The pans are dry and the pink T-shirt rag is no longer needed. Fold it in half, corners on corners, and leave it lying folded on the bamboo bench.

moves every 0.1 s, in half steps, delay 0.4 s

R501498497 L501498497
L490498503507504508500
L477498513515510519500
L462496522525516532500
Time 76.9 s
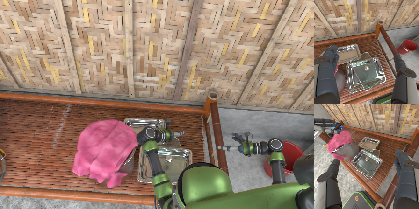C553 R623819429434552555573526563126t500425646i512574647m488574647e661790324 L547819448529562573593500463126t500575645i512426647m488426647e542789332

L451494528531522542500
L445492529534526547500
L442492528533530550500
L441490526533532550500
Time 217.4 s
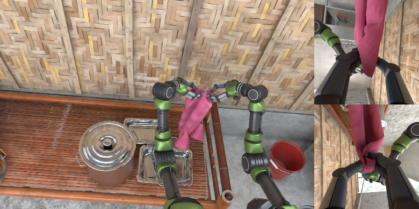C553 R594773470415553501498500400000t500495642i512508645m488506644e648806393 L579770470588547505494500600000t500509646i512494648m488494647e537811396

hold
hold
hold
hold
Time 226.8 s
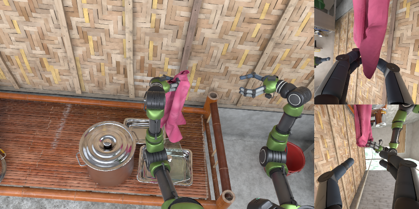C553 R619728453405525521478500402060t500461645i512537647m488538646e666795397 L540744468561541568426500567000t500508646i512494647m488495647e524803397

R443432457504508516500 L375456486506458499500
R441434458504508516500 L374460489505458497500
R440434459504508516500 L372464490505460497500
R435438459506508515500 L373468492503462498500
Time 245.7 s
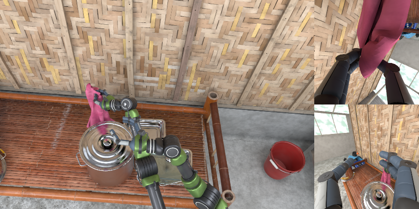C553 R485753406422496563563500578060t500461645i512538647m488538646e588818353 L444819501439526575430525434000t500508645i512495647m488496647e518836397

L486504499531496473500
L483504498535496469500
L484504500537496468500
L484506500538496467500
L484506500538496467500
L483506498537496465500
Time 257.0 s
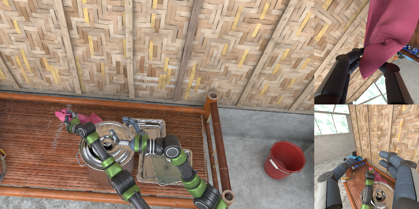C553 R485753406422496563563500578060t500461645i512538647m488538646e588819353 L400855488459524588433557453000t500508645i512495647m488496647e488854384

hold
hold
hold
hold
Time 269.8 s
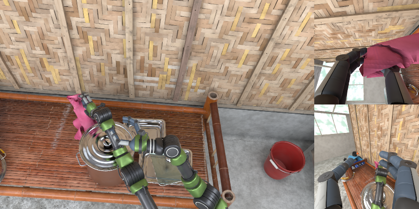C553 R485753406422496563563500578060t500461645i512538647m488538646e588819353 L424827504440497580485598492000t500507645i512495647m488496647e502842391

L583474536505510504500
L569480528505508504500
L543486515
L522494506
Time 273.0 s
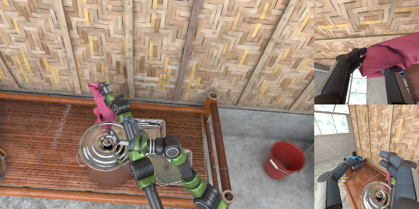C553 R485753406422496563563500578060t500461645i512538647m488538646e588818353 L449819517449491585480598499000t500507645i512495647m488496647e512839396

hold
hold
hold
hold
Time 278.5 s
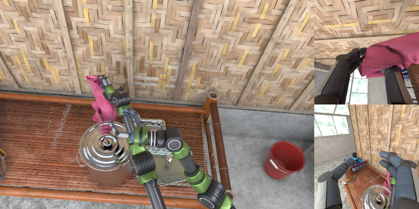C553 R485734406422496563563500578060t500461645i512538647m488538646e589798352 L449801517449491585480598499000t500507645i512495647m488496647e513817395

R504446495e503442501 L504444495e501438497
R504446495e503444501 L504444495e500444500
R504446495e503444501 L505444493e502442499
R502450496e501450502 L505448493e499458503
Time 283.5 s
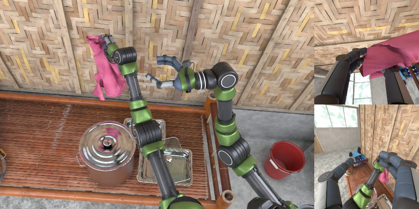C553 R522678420412511547545487588060t500461645i512538647m488538646e603747379 L460728514453504588485598487000t500507645i512495647m488496647e516754398

R607574534509494492500 L549490486495508499500
R602578534509496492500 L550492487495508499500
R600580535508496493500 L550490487496508500500
R598582534508498493500 L549488486497510499500
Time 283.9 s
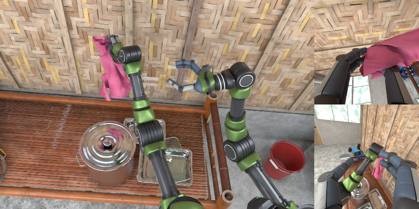C553 R543691427411513543540477589060t500461645i512538647m488538646e614758388 L469727512458510590486597483000t500507645i512495647m488496647e518755399

R597584532506498494500 L549490486497510499500
R592586533505500497500 L549490486499510498500
R591590534503500498500 L549492486500510500500
R586592534 L550492487501510502500
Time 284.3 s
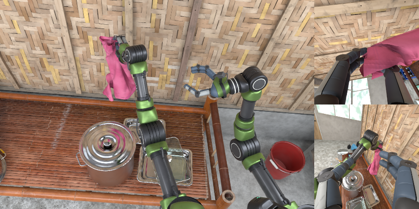C553 R561706434411515543537472588060t500461645i512538647m488538646e626771394 L478726511463513592485597481000t500507645i512495647m488496647e520758401

R583596533500500500500 L550492487501510502500
R577600534497502502500 L554490485501510502500
R571604536495502503500 L556490484503510501500
R562610536493502504500 L560490484503512501500
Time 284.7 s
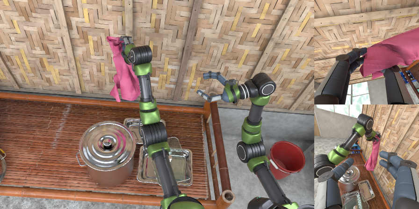C553 R576722440411515543537469588060t500461645i512538647m488538646e638784396 L486725509469513594484597481000t500507645i512495647m488496647e523762402

R551614538491502505500 L562492483504514502500
R538618538489502509500 L566492483505514501500
R526620538487502510500 L570492481506514503500
R518624540487504510500 L571492480506514503500
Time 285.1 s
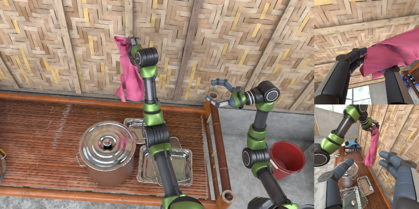C553 R586738446411514543538472588060t500461645i512538647m488538646e648799394 L494724508474512596483597483000t500507645i512495647m488496647e526766403

R511624540487506510500 L575490478508516502500
R505624541488508511500 L577492477508516502500
R502624540488510511500 L577492474511516503500
R500624541488512511500 L579494473511516503500
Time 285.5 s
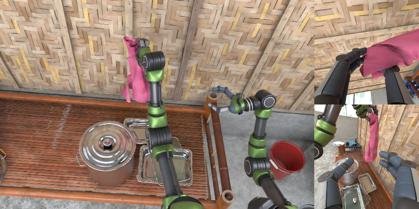C553 R592761454411512544541482589060t500461645i512538647m488538646e653814388 L508723505483508598479597489000t500507645i512495647m488496647e530771404

R499624539489514509500 L579492473511516503500
R497624539491514508500 L581492472511516503500
R494624538492516507500 L581492472512516505500
R490622535492516507500 L580494471514516504500
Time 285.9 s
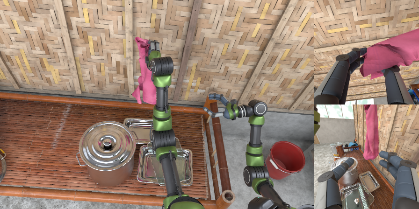C553 R592780461412510547547490588060t500461645i512538647m488538646e654825381 L519722501491503600478597495000t500507645i512495647m488496647e535778404

R490616531493518504500 L576494473514516504500
R492598526495516503500 L566496474511514503500
R494576517497512499500 L552496477508512502500
R496544509497508499500 L532496484
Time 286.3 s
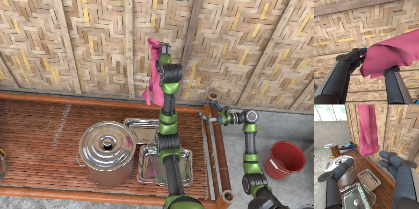C553 R591802468417508554554497584060t500461645i512538647m488538646e653833374 L533721497500496600475597504000t500507645i512495647m488496647e541784404

R498520504
R500504500500502500500
hold
hold
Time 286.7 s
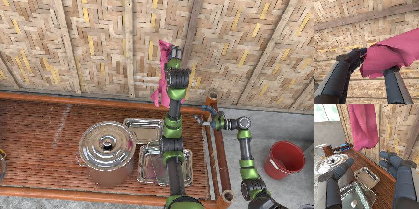C553 R589817473421509561561500579060t500461645i512538647m488538646e652837370 L544720494508490599475596511000t500507645i512495647m488496647e545788403

hold
hold
R499496498 L499498498
hold
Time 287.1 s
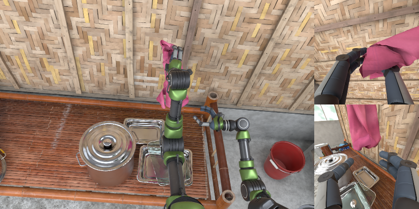C553 R589818473421509561561500579060t500461645i512538647m488538646e652837370 L544720494508490599475596511000t500507645i512495647m488496647e545788403

R498496497 L498498497
hold
hold
L501498497
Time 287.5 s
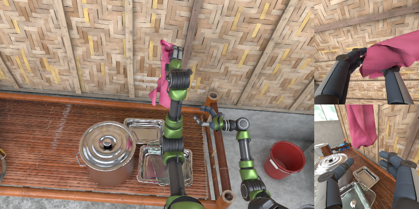C553 R589817473421509561561500579060t500461645i512538647m488538646e652837370 L543720494508490599475596511000t500507645i512495647m488496647e545788403

hold
hold
hold
hold
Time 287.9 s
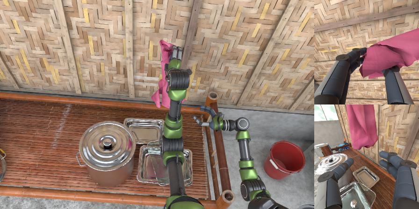C553 R589817473421509561561500579060t500461645i512538647m488538646e652837370 L543720494508490599475596511000t500507645i512495647m488496647e545788403

hold
hold
hold
hold
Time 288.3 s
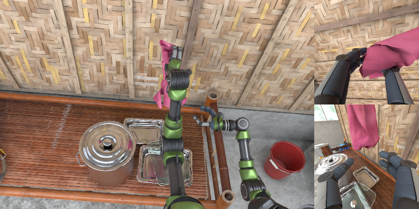C553 R589817473421509561561500579060t500461645i512538647m488538646e652837370 L543720494508490599475596511000t500507645i512495647m488496647e545788403

hold
hold
hold
hold
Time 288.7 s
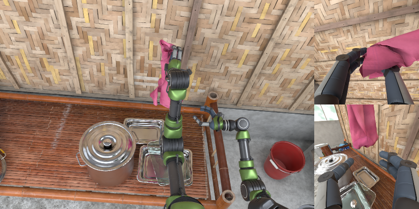C553 R589817473421509561561500579060t500461645i512538647m488538646e652837370 L543720494508490599475596511000t500507645i512495647m488496647e545788403

hold
hold
hold
hold
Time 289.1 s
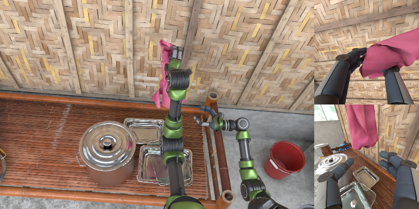C553 R589817473421509561561500579060t500461645i512538647m488538646e652837370 L543720494508490599475596511000t500507645i512495647m488496647e545788403

hold
hold
hold
hold
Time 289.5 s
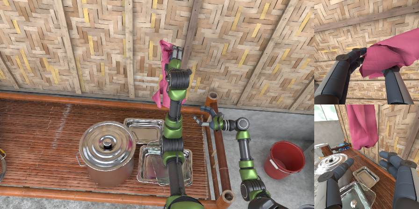C553 R589817473421509561561500579060t500461645i512538647m488538646e652837370 L543720494508490599475596511000t500507645i512495647m488496647e545788403

hold
hold
hold
hold
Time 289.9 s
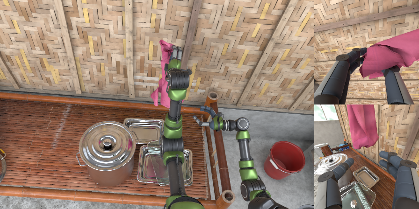C553 R589817473421509561561500579060t500461645i512538647m488538646e652837370 L543720494508490599475596511000t500507645i512495647m488496647e545788403

hold
hold
hold
hold
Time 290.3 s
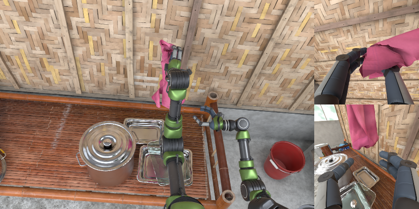C553 R589817473421509561561500579060t500461645i512538647m488538646e652837370 L543720494508490599475596511000t500507645i512495647m488496647e545788403

hold
hold
hold
hold
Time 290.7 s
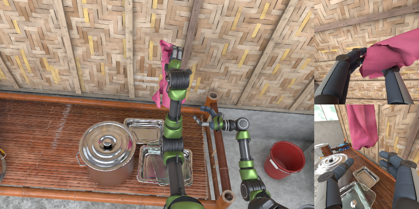C553 R589817473421509561561500579060t500461645i512538647m488538646e652837370 L543720494508490599475596511000t500507645i512495647m488496647e545788403

hold
hold
hold
hold
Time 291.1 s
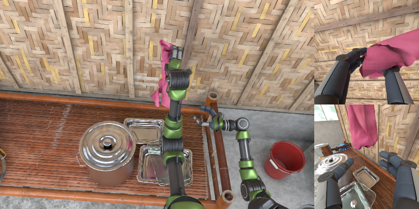C553 R589817473421509561561500579060t500461645i512538647m488538646e652837370 L543720494508490599475596511000t500507645i512495647m488496647e545788403

hold
hold
hold
hold
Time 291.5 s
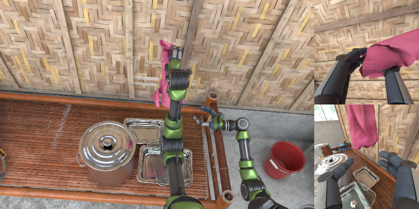C553 R589817473421509561561500579060t500461645i512538647m488538646e652837370 L543720494508490599475596511000t500507645i512495647m488496647e545788403

hold
hold
hold
hold
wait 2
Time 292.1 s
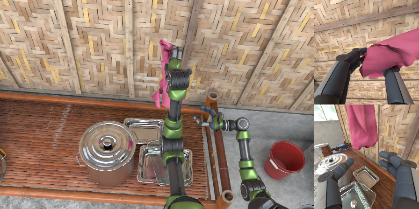C553 R589817473421509561561500579060t500461645i512538647m488538646e652837370 L543720494508490599475596511000t500507645i512495647m488496647e545788403

R496496500501496502500t500504500i500496500m500496500 L501498497502508499500
R489494501501492502500t500505500i500495500m500495500 L501498497502516499500
R483492503501490502500t500505500i500495500 L499498498503520498500
R481492504501490502500t500504500 L498498497504522500500
R483490503502490503500t500511498i500491499m500491499 L498498497504522500500
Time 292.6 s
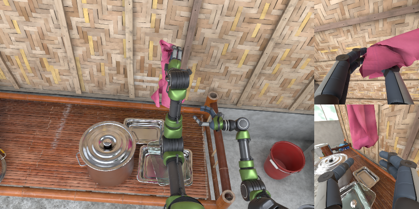C553 R589817473421509561561500579058t500462645i512537647m488537646e652837370 L543720494509490599475596512000t500507645i512495647m488496647e544788403

R483492503502490503500t500503500i500497500m500497500 L500498496504522500500
R485492502502488503500t500498500i500501500m500500501 L501498497503522498500
R483492503501488502500t500495501m500503501 L499498498503522498500
R484492504501488502500 L499498498504522500500
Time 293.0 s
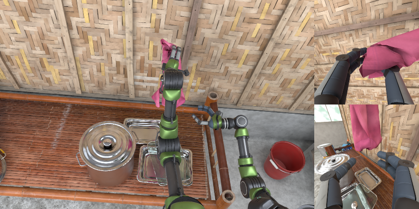C553 R586816474418508556556500583045t500469645i512531646m488532646e651834374 L543720494521488597477596517000t500507645i512495647m488496647e539789403

R484490504501490502500 L499498498504522500500
R484492504501490502500 L499498498504522500500
R483492503501490502500 L498496497503522498500
R485492502501490502500 L501496497503522498500
